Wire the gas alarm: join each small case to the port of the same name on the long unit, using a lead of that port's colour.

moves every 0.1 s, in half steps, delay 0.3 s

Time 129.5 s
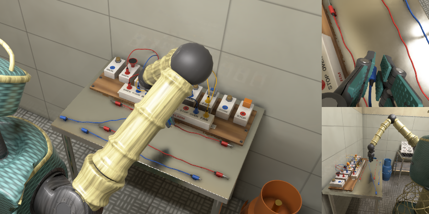C547 R519804520531595490409526467013e534666442

R519514573552536533500
R528514584538526525500
R536516591518512512500e519550529
R531512580e508542538
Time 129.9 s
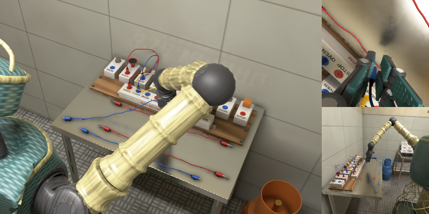C547 R521805533509597521400509500013e547674431

R522510555e502528529
R512502526e499514517
R504502507e500506507
R501500502e499500503
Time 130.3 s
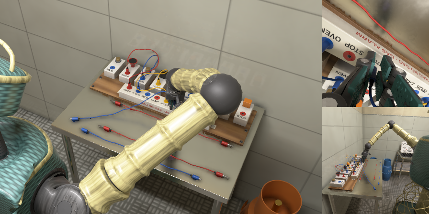C547 R527808550502595532400499509013e550683437

hold
hold
hold
hold
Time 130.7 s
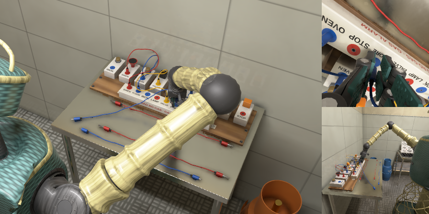C547 R528809552503595532400500509013e550683438

hold
hold
R500502500501500502500
R500504500
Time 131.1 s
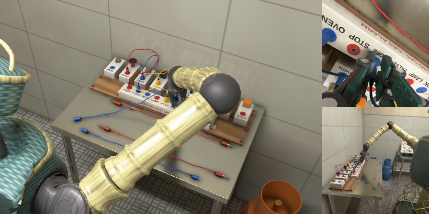C547 R528809552503595532400500509013e550683438

R500510500501500502500
R500514500
hold
hold
